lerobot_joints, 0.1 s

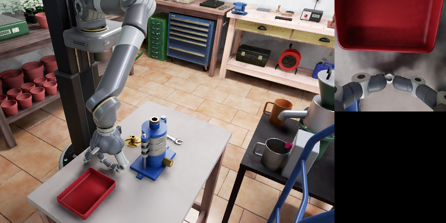R joints 19 75 -47 82 47 61 83, 468 -467 16, -1 0 -100, -100 9 1, 8, tips 0 -18 159, 30 96 176, 0 14 160, -30 97 175. Torso joints 880. Camera 889 -948 713, -32 75 -58, 90 42 5
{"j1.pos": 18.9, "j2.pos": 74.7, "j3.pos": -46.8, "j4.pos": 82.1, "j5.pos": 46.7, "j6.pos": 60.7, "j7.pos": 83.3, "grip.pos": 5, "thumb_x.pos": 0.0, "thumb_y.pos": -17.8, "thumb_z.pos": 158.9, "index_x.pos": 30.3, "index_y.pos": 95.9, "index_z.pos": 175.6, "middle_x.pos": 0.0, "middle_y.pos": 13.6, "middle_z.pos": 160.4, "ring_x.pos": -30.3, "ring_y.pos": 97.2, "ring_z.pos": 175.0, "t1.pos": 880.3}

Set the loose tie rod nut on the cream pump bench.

{"j1.pos": 19.4, "j2.pos": 75.4, "j3.pos": -46.2, "j4.pos": 81.9, "j5.pos": 47.7, "j6.pos": 59.7, "j7.pos": 82.9, "grip.pos": 0, "thumb_x.pos": 0.0, "thumb_y.pos": -11.3, "thumb_z.pos": 154.9, "index_x.pos": 30.3, "index_y.pos": 94.7, "index_z.pos": 176.2, "middle_x.pos": 0.0, "middle_y.pos": 3.6, "middle_z.pos": 155.4, "ring_x.pos": -30.3, "ring_y.pos": 94.8, "ring_z.pos": 176.3, "t1.pos": 879.9}
